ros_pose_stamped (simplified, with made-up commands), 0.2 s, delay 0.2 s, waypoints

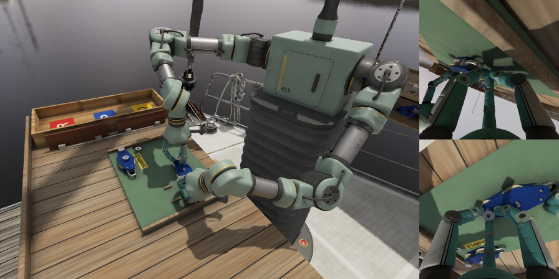R 440 -247 912, 0 0 -100, 94 34 0, 23, tips 0 -20 148, 16 9 147, -17 10 147. L 514 -133 891, -5 -70 -71, 54 58 -61, 0, tips 0 8 146, 6 -3 147, -7 -3 147. Base. Camera 870 279 1465, -62 -54 -57, -68 73 5
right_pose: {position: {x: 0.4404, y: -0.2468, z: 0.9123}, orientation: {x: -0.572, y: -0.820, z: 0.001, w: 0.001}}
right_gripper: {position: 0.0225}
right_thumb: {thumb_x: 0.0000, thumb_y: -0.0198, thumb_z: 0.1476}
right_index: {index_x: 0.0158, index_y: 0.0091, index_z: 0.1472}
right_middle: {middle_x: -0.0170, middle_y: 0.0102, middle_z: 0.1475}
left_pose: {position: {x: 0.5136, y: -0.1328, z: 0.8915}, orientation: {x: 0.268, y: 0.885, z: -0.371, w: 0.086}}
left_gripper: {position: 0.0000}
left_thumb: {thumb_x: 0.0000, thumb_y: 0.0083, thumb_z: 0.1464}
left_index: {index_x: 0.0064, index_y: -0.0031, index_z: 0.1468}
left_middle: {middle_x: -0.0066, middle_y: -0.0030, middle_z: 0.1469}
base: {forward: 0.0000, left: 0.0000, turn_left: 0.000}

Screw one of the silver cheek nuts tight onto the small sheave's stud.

right_pose: {position: {x: 0.4400, y: -0.2463, z: 0.9124}, orientation: {x: -0.903, y: -0.430, z: 0.000, w: 0.001}}
right_gripper: {position: 0.0051}
right_thumb: {thumb_x: 0.0000, thumb_y: -0.0098, thumb_z: 0.1425}
right_index: {index_x: 0.0047, index_y: 0.0029, index_z: 0.1411}
right_middle: {middle_x: -0.0058, middle_y: 0.0022, middle_z: 0.1406}
left_pose: {position: {x: 0.5140, y: -0.1319, z: 0.8923}, orientation: {x: 0.268, y: 0.885, z: -0.371, w: 0.088}}
left_thumb: {thumb_x: 0.0000, thumb_y: 0.0041, thumb_z: 0.1450}
left_index: {index_x: 0.0010, index_y: -0.0001, index_z: 0.1445}
left_middle: {middle_x: -0.0027, middle_y: -0.0001, middle_z: 0.1438}
base: {forward: -0.0001, left: -0.0005, turn_left: 0.000}
